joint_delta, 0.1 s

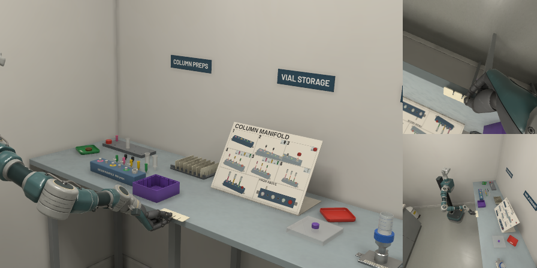R joints 61 64 -86 101 -160 38 72, 648 -303 842, 100 2 0, 0 0 -100, 0, tips 15 42 124, 16 55 125, 6 44 71, -10 40 63, -21 39 57. Torso joints 634. Base. Camera -121 -1836 1633, 49 83 -27, 87 -50 3

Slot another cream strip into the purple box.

R502502500502504501497500t501508499i501492498m500500498r500500498l500500499 B500500500
